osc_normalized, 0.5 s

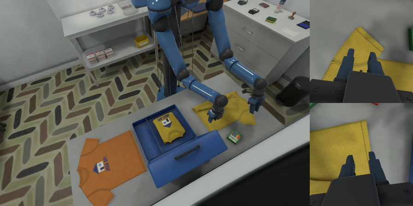R 637 -133 885, 5 0 -100, -7 -100 0, 30. L 734 162 890, 37 -2 -93, -7 -100 0, 30. Base. Camera 874 -653 1823, -51 21 -83, 48 87 -8

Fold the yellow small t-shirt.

[0.003, 0.000, -0.324, 0.000, 0.000, 0.000, 0.35, 0.005, 0.000, -0.323, 0.000, 0.000, 0.000, 0.36, 0.000, 0.000, 0.000]
